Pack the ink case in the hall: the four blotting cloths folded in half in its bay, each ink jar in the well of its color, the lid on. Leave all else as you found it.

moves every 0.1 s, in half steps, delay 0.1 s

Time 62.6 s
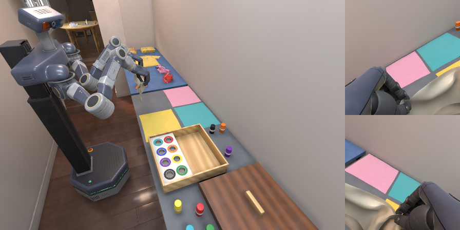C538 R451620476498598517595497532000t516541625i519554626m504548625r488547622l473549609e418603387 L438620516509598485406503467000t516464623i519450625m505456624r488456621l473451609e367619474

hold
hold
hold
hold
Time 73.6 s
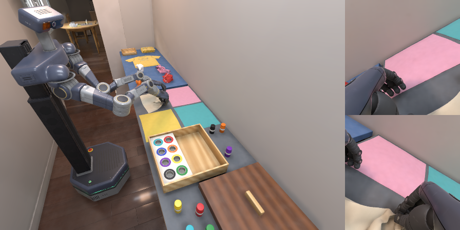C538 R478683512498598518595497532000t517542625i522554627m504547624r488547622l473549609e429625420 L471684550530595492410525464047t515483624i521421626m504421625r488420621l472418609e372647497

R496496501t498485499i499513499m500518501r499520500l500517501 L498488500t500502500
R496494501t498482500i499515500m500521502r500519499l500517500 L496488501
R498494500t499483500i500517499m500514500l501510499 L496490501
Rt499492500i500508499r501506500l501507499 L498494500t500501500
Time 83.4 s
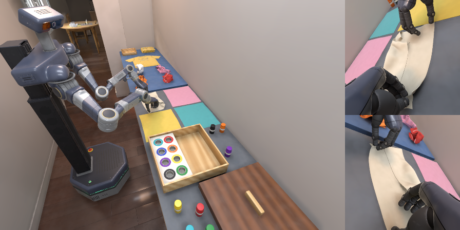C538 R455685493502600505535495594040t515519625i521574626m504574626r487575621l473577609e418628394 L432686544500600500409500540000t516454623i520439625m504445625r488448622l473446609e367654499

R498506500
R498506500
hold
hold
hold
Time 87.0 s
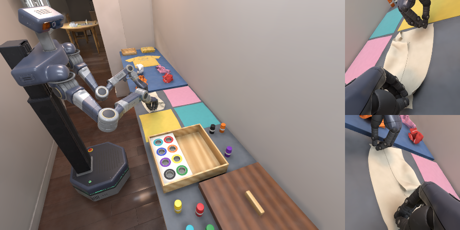C538 R455684493502600505535495594000t514539622i521545624m505544624r487547621l472549609e418628394 L432686544500600500409500540000t516454623i520439625m504445625r488448622l473446609e367654499

hold
R498496502i498486492m499497496r500504500l501504500
Rt505526488i498487493m499498497
Rt503517492i499492495m499500498l500503500
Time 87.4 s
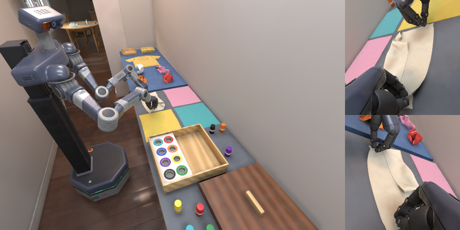C538 R455682493502600504535495594000t514541621i521547624m504545623r488550621l473552609e418627394 L432686544500600500409500540000t516454623i520439625m504445625r488448622l473446609e367654499

R498498500500502500500t502510496i500493497m500501500
R496498503500510500500t501506497i500497498m500503500r500502500l500502500
R497498505500520500500t500498501i499505501m500507502r500505500l500505500e502496500
R497500507500524500500t500489503i500514502m499511502r500508500l500509500
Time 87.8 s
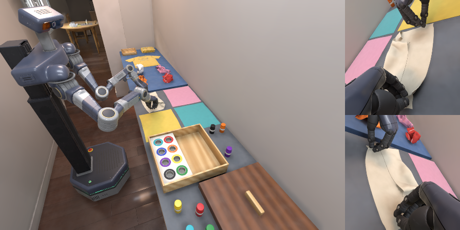C538 R455682493502600505540495592000t514542621i523548625m503548623r488552621l473554609e418627394 L432686544500600500409500540000t516454623i520439625m504445625r488448622l473446609e367654499

R497500507500524500500t500491503i501512502m499510502r500507500l500506500
R499500504500524500500t500488502i500514501m501512501r500509500l499510500
R499498504500522498500t500496500i499505499m501506500r500504500l500504500
R497500507500522498500t500492500i498508499m501509500r500509500l500509500
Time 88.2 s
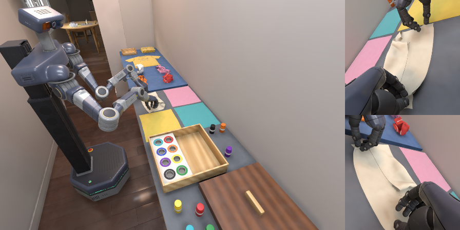C538 R455682494503600504556495583017t514530624i523564626m503562625r487562621l472564609e418628395 L432686544500600500409500540000t516454623i520439625m504445625r488448622l473446609e367654499

R497500507500524500500t501497500i499502500m500503500r500504500l501503500e504508514
R497500505500524500500t501492500i500508500m500508500r500509500l500508500
R497500505500524500500t500496500i500503500m500504500r500504500l500504500
R497500507500524500500t500492501i500507500m500508500r500508500l500508500
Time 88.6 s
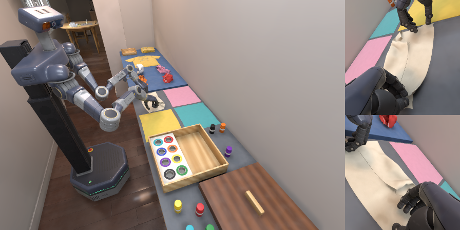C538 R455683495503600504570495571031t515524624i522570626m504569625r487570621l472571609e419630397 L432686544500600500409500540000t516454623i520439625m504445625r488448622l473446609e367654499

R499498506498522500500t500497501i499503500m500503500r500503500l500504500
R499500504498522500500t500493500i499508500m500508500r500508500l500508500
R497500505500522498500
R496498503500514498500
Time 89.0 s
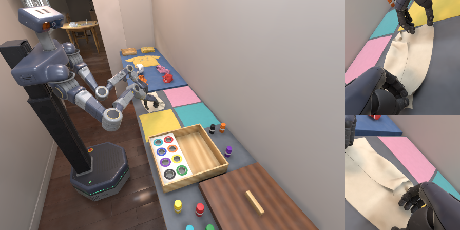C538 R455683496504600503581495558044t515517624i521577626m504577625r487577621l472579610e419633401 L432686544500600500409500540000t516454623i520439625m504445625r488448622l473446609e367654499

Rr500501500
hold
hold
R498504502
R498510502
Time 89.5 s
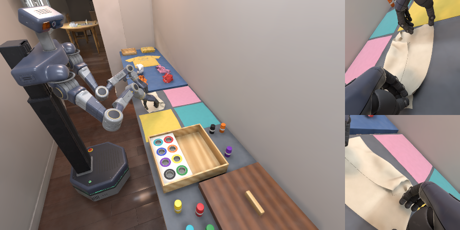C538 R455683496504600503584495555050t514515624i521580626m504580625r487580621l472582609e419635402 L432686544500600500409500540000t516454623i520439625m504445625r488448622l473446609e367654499

R498510500
R498506498
hold
hold
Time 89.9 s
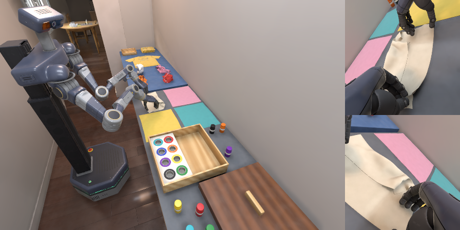C538 R455685496504600503583495555050t514515624i521580626m504580625r487580621l472582609e419636402 L432686544500600500409500540000t516454623i520439625m504445625r488448622l473446609e367654499

hold
R498504502
R498506502
R498506500e502498502
R498506500
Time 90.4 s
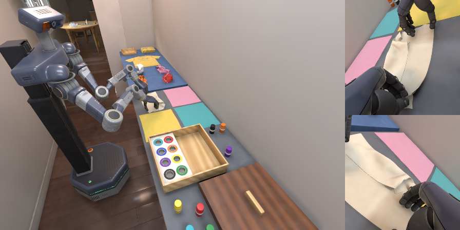C538 R455686497504600503583495555050t514515624i521580626m504580625r487580621l472582609e419636402 L432686544500600500409500540000t516454623i520439625m504445625r488448622l473446609e367654499

hold
hold
Rt501499501
hold
L500500500
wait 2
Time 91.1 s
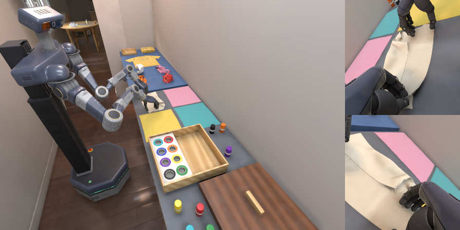C538 R455686497504600502583495555050t515515625i521580626m504580625r487580621l472582609e419635402 L432686544500600500409500540000t516454623i520439625m504445625r488448622l473446609e367654499

Rt501504500i500495500m500496500r500496500l500497500
Rt501505500m500495500r500495500l500496500
Ri500494500m500495500r500495500l500496500
Ri500494500m500495500r500495500l500496500
Rt501505500i500494500m500495500r500495500l500496500
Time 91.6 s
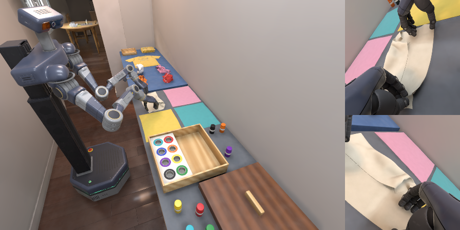C538 R455686496504600502583495555042t514516625i521573626m504574625r487574621l472577609e419635402 L432686544500600500409500540000t516454623i520439625m504445625r488448622l473446609e367654499

Ri500494500m500495500r500495500l500496500
Rt501506500i500494500m500495500r500495500l500495500
Rt501507500i500494500m500495500r500495500l500495500
Ri500493500m500495500r500495500l500495500
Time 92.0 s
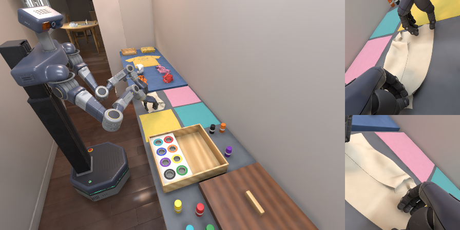C538 R455686496504600502583496555035t514516625i521565626m504567625r487567621l472571609e419635402 L432686544500600500409500540000t516454623i520439625m504445625r488448622l473446609e367654499

Rt501502500i500493500m500495500r500495500l501494500
Ri500493500m500495500r500495500l501494500
Ri500493500m500495500r500495500l500494500
Ri500493500m500495500r500495500l500495500
